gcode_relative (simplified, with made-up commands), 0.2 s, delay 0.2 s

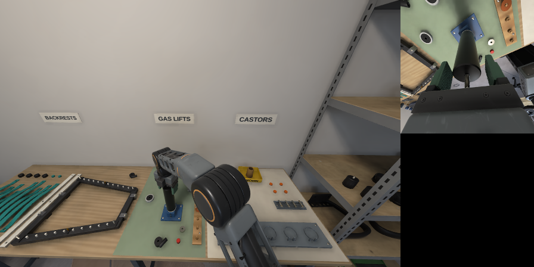R 467 336 216, 0 1 -100, -38 -92 -1, 68. Base. Camera 31 169 766, 87 2 -49, 2 -100 0

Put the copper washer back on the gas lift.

G91 G1 X0.7 Y-6.7 Z30.3 A0.0 B0.0 C0.0 S38.8
